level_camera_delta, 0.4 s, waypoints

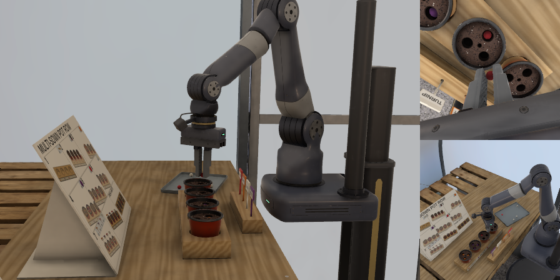R -14 324 1313, 0 100 0, -90 -1 44, 12. Base. Camera 447, 0 18 98, 100 -2 0

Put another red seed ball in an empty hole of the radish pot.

R501536483499499500498 B500500500
